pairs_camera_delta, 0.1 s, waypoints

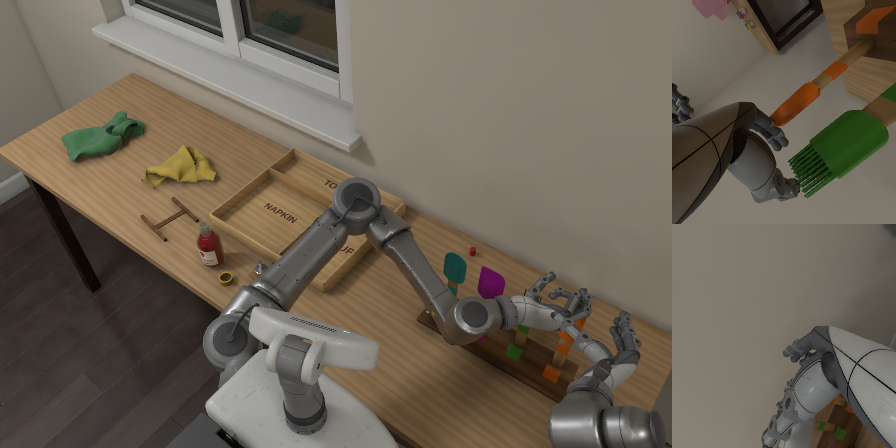R 432 159 1032, -11 -66 74, 96 12 25, 104, tips 9 -10 133, 25 112 135, 7 113 135, -11 113 131. L 464 129 1239, 63 -57 53, -78 -49 39, 49, tips 13 -17 134, 22 -82 135, 7 -84 135, -11 -43 71. Base. Camera 1285, -5 -70 -72

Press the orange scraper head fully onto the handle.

R: position x=+2 y=-1 z=+1 rotation rx=-0.1 ry=-0.2 rz=-0.1 | L: position x=+2 y=-4 z=-2 rotation rx=+1.9 ry=-1.0 rz=+0.5 grip=+1 thumb thumb_x=+0 thumb_y=+1 thumb_z=+0 index index_x=+9 index_y=-4 index_z=+1 middle middle_x=+0 middle_y=+1 middle_z=+0 ring ring_x=+0 ring_y=+0 ring_z=-1 | base forward=+0 left=+0 turn_left=+0.0
